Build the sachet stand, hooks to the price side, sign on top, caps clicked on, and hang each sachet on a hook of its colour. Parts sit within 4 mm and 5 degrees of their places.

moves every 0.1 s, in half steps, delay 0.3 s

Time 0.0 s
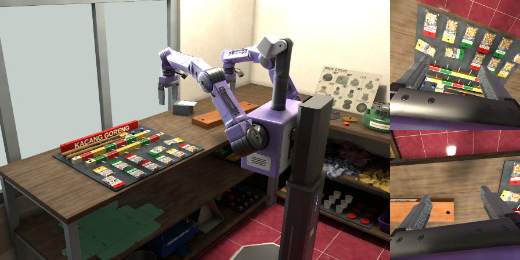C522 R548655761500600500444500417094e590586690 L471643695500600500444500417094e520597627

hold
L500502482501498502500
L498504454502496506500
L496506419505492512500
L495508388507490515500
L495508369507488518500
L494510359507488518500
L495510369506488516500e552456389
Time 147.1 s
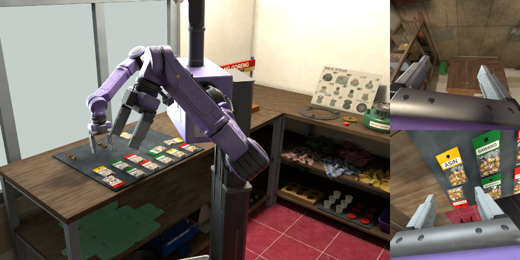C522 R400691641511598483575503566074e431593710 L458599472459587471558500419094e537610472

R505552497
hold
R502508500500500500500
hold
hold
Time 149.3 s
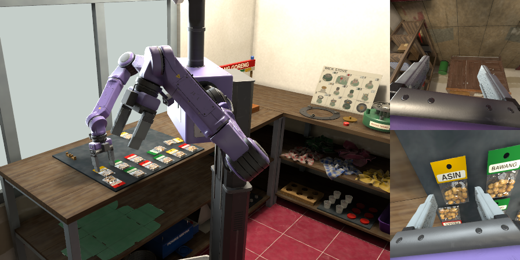C522 R400708641513598489565500576074e424599702 L458599472459587471558500419094e537610472

hold
R500504500
R500500500500500500474
hold
R500500500
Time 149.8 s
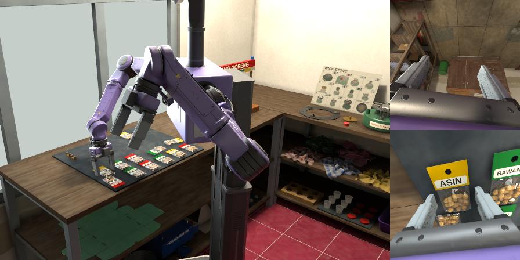C522 R400714641513598489566500576074e423601700 L458599472459587471558500419094e537610472

hold
hold
hold
R500496500
R500474502500500502500
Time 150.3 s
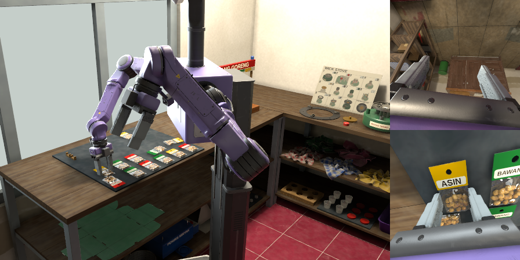C522 R400714641513598489566500576050e422601700 L458599472459587471558500419094e537610472

R498446507501498504500e522478531
R492416525502496510500e540464552
R485398547504492517500
R477396572507488527500
R473402589511484534500
R470408599512482538500
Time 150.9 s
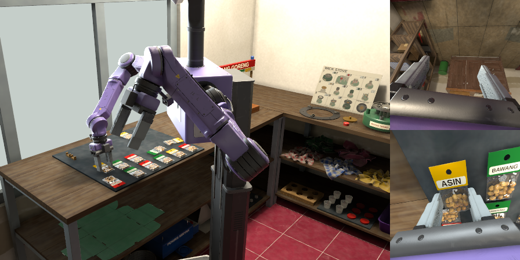C522 R399705643510599489565501576050e428596707 L458599472459587471558500419094e537610472

R469410603512482540500e640536586
R467410604512482540500e656566576
R469410603512482540500
R467410604512482540500
R467408604512482540500
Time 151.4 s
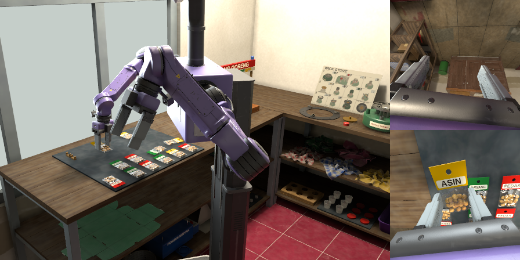C522 R393684663484599496553512584050e452598725 L458599472459587471558500419094e537610472

R468408607513482542500
R468406607513482542500
R468406609513482542500
R468406607513482542500
R467406605513482542500
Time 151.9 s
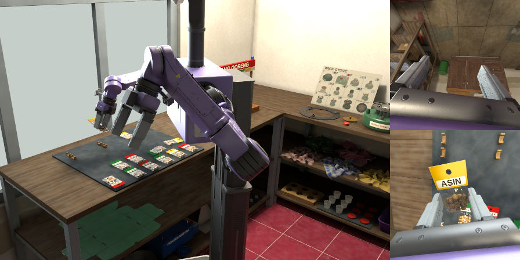C522 R387667681460592499539518590050e481613729 L458599472459587471558500419094e537610472

R468408601512482540500
R473418587511486534500
R479434571509490529500
R489460544507494519500
R494480524
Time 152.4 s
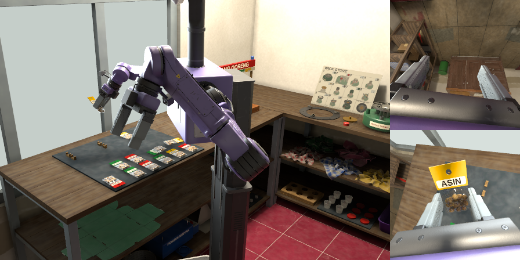C522 R381648702436577499522519596050e496619726 L458599472459587471558500419094e537610472

hold
hold
hold
hold
B500500495
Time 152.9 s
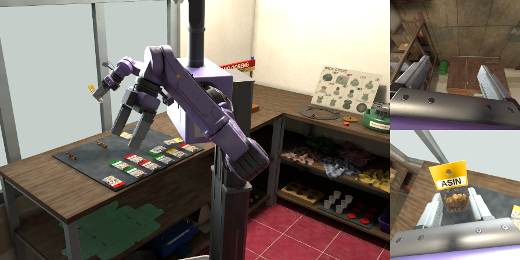C522 R379642709429570499516518597050e499621725 L458599472459587471558500419094e537610472

B500500486
B500500475
R501500502 L499500502 B499500464
B498500455
R503500503 L499500503 B498500445
B498500437
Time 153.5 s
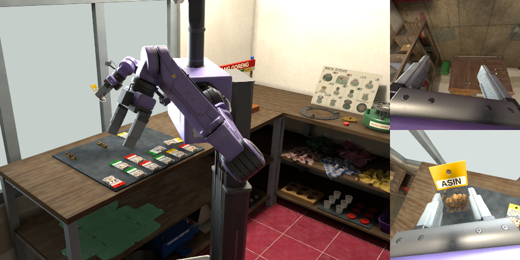C522 R384641715429570502520518596050e506621725 L452599474458587473554500416094e530610471

L498500501 B498500430
B497500424
R501500502 L498500501 B496500419
B496500416
L501498502 B496500413
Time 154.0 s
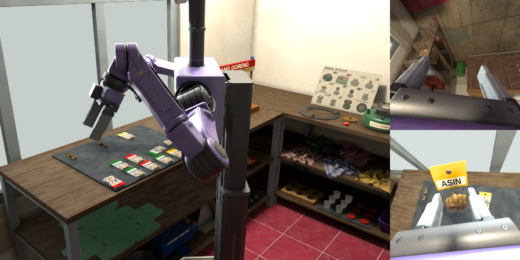C522 R415642743431570519542518589050e534621724 L424599493453587483533500406094e501610471

B496500411
B496500412
B497500413
B497500417
B496500422
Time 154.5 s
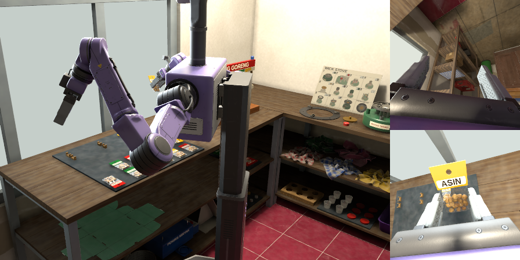C522 R457642765439570536564518574050e570621713 L399599522450587496507500400094e463610481

B496500428
B497500434
L501500498 B497500442
R498500499 B497499452
R496500498 L499500497 B498499462
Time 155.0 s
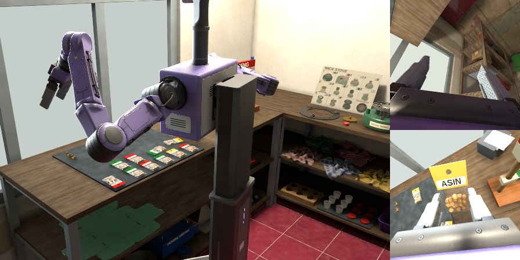C522 R504642775451570552582518554050e598621695 L383599556451587510480500402094e434610499

L502500496 B499499472
B499499483
R496500500 L500500496
L499500496
hold
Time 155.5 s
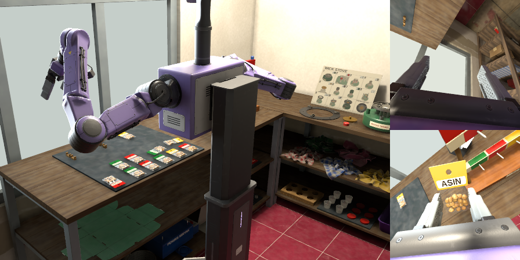C522 R529642775459570558589518542050e610621684 L378599575453587517466500406094e422610510

hold
hold
B500500500
R500502500 L500502500
R500510500e500510500 L500510500e500510500
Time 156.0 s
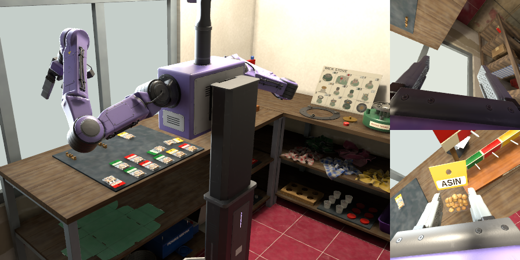C522 R530642775459570558589518541050e610621684 L378599576453587517465500406094e422610510

R500522500e500524500 L500522500e500522500
R500536500e500538500 L500536500e500538500
R500550500e500548500 L500550500e500550500
R500562500e501556498 L500562500e503560499
R500570500e501560498 L500570500e504568499
R500566500e501560498 L500566500e503564499
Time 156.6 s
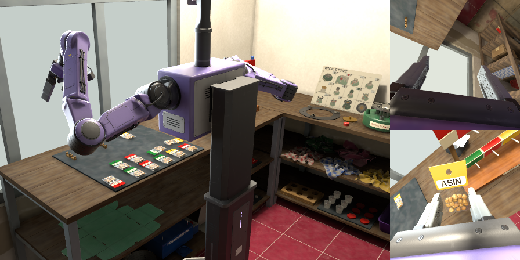C522 R530645775459570558589518541050e610626684 L378602576453587517465500406094e423615510

R500564500e501560498 L500564500e502564501
R500556500e500558500 L500556500e500558500
R500556500e500558500 L500556500e500558500
R500556500e500558500 L500556500e500556500
R500558500e500558500 L500558500e500558500
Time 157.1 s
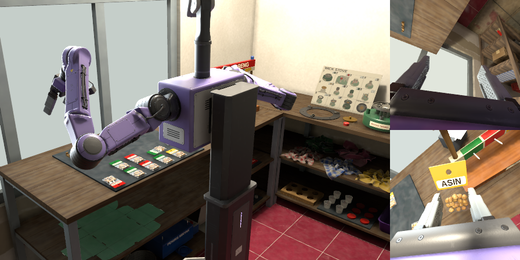C522 R530659775459570558589518541050e610638684 L378616576453587517465500406094e423628510

R500556500e500558500 L500556500e500556500
R500556500e500556500 L500556500e500556500
R500554500e500556500 L500554500e500554500
R500554500e500554500 L500554500e500556500
R500554500e500554500 L500554500e500554500
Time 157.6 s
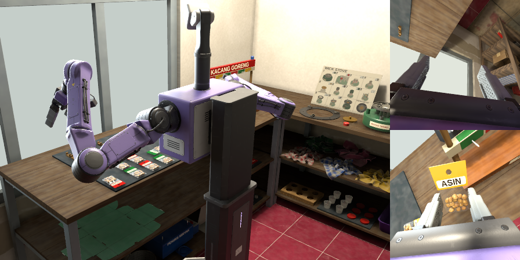C522 R530670775459570558589518541050e610649684 L378627576453587517465500406094e423639510

R500554500e500554500 L500554500e500554500
R500552500e500554500 L500554500e500554500
R500552500e500554500 L500554500e500554500
R500550500e500552500 L500552500e500552500
R501550498e500552500 L500550500e500550500
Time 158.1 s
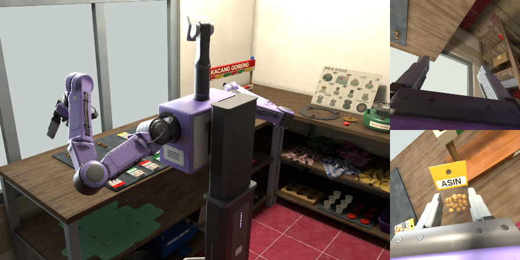C522 R530681775459570558589518541050e610660684 L378638576453587517465500406094e423650510

R501550498e500552500 L500550500e500550500
R500546500e501552503 L500546500e498546499
R500538500e501546504 L500538500e496540501
R500524500e498532506 L500524500
R500512500
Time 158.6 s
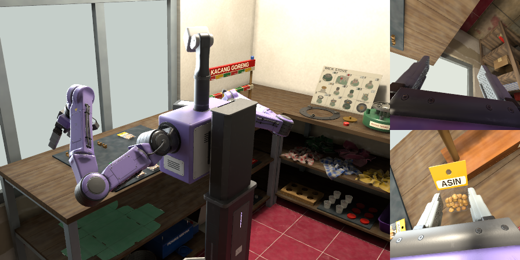C522 R530691775459570558589518541050e610671683 L378648576453587517465500406094e423660510

hold
hold
hold
hold
R513480517508496503500
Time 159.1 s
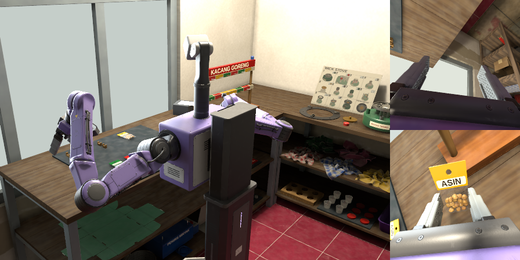C522 R530695775459570558589518541050e610675684 L378652576453587517465500406094e422664510

R527458537517492506500
R543430562528486510500
R553416577536482513500
R559404585540480514500
R562400588541480515500
R564398589543482516500
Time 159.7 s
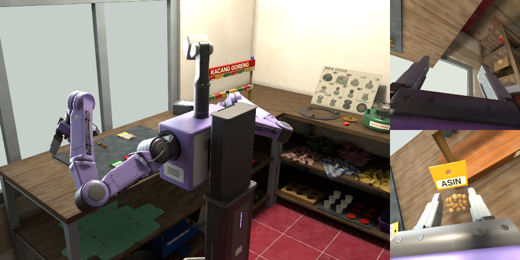C522 R535686782452561563586516549050e610677683 L378652576453587517465500406094e422664510

R564396589543482516500
R564396587543482516500
R560398587541480515500
R540416589538482514500
R517436589532486511500
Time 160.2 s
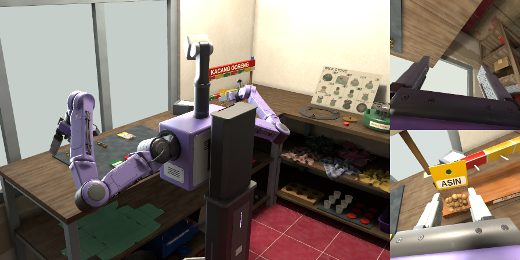C522 R548666800438536570577509564050e606680689 L378652576453587517465500406094e422664510

R489468579521492507500
R471490564
R471502540
hold
hold
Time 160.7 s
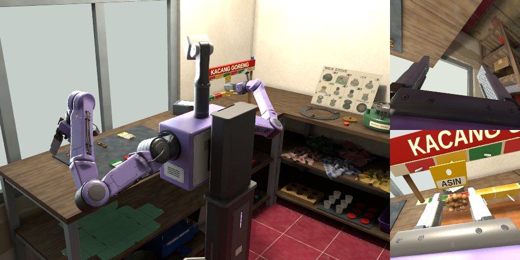C522 R551654817429518568570501572050e600676702 L378652576453587517465500406094e422664510

hold
hold
hold
hold
R498502499
hold
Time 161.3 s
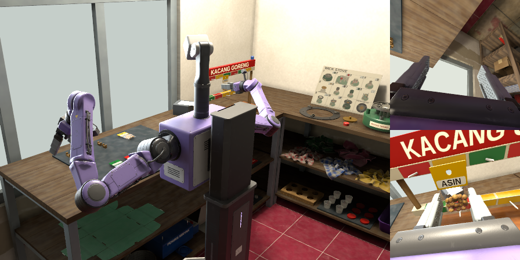C522 R549655819430518569570500571050e599675704 L378652576453587517465500406094e422664510

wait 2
R490502509502502501500
R481502519
R473504527
R471504528501502498500
R471506528
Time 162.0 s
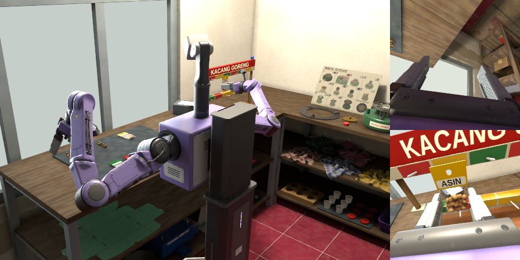C522 R547655820430517569570500571050e598675704 L378652576453587517465500406094e422664510

R474508525
R481506519
hold
hold
hold
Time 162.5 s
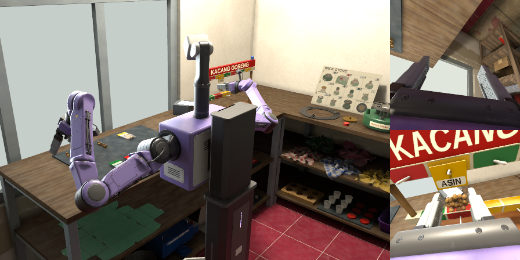C522 R542657825431518570571500570050e596672709 L378652576453587517465500406094e422664510

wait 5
R500500500500500500511
hold
hold
hold
R510496489
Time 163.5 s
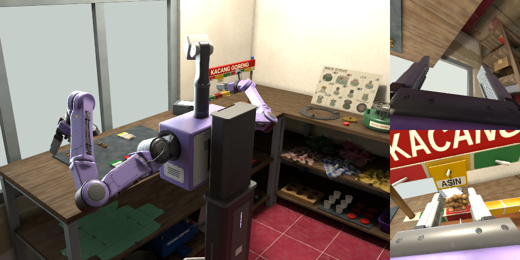C522 R541657826431518570571499570061e596672709 L378652576453587517465500406094e422664510

R529490472
R536480447498500499500
R531466420494500494500
R504456401486498486500
R472452390480498478500
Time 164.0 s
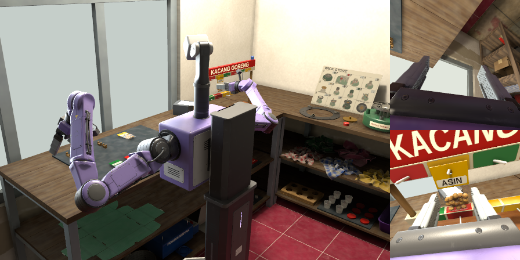C522 R545656823431518570571500570061e597674706 L378652576453587517465500406094e422664510

R445452387475498474500
R429458385474498472500
R423464383472498471500
R422470381472498471500
R420474380470498470500
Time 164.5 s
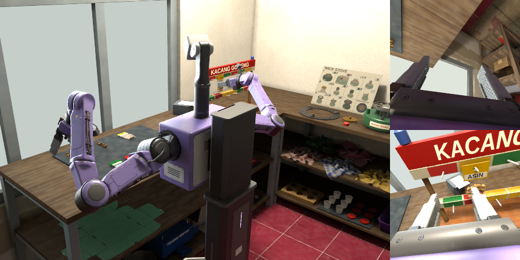C522 R540647802434535566571499571061e603672699 L378652576453587517465500406094e422664510

R421480378470498470500
R419486377471498468504
R419492375471498468500
R420498374471498468505
R421504372469498468500
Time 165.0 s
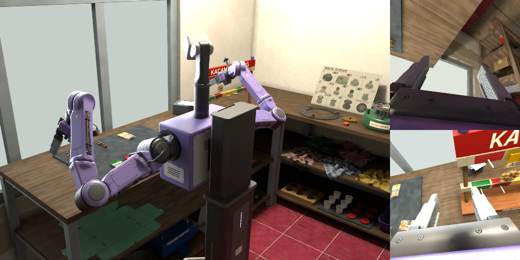C522 R525642778443559557570499572065e604663703 L378652576453587517465500406094e422664510

R421510372469498468504
R421516372469498468500
R420522374470498470500
R422528374470498470500
R424534375470498470500
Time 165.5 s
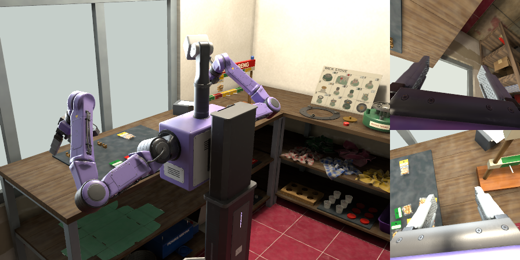C522 R509643753457580543569498573074e596652713 L378652576453587517465500406094e422664510

R424538375471498468500
R426544376471498468500e400446549
R428550376473498469500e395456545
R429554379472498471500e388468540
R431558379472498473500
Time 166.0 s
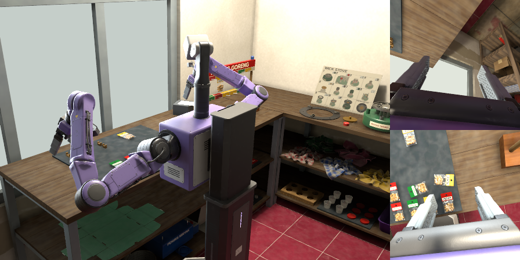C522 R494649729475593526568498574074e579640724 L378652576453587517465500406094e422664510

R430562381472498473500
R431564384473498473500
R432568386473498473500
R434572387473498473500
R434576389473500473500
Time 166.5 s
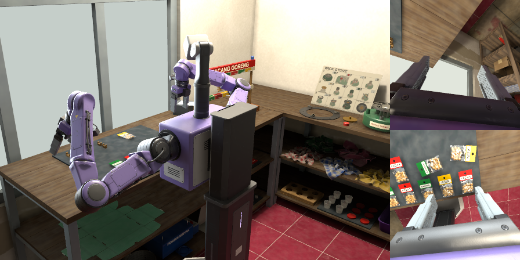C522 R480660705494600508567498575074e556635731 L378652576453587517465500406094e422664510

R435580390475500476500
R437582392475500476500
R438584395477498477500e377562475
R440586395477498477500
R439590397477498477500
